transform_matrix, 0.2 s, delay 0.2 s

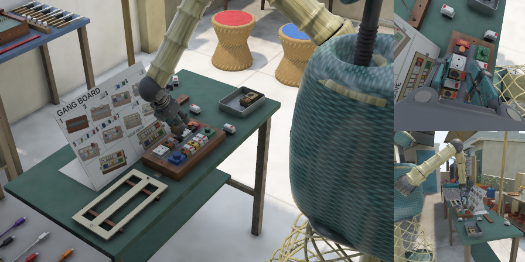R 637 -67 919, -7 -53 -85, -99 13 0, 40. Base. Camera -111 1146 1905, 39 -71 -59, -88 -47 -2
matrix: -0.114 -0.991 -0.071 0.637 -0.839 0.134 -0.527 -0.067 0.531 0.000 -0.847 0.919; gripper: 0.040
base: 0.000 0.000 0.000

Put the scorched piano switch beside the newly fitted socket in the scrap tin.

matrix: -0.125 -0.989 -0.079 0.619 -0.838 0.148 -0.525 -0.129 0.531 0.001 -0.848 0.941; gripper: 0.031
